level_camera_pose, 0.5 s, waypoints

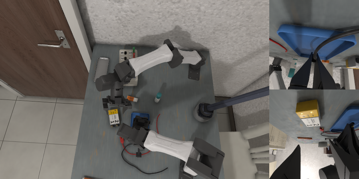R -65 889 250, -3 66 -75, 98 17 11, 75. L 60 966 192, 11 74 67, -99 0 17, 9. Camera 988, 3 92 39, 100 -4 0
R484722313497566425598517511075 L515741298511574567401500517009

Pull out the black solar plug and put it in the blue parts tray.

R484722313497567425598516511075 L515743299511574567401500517038
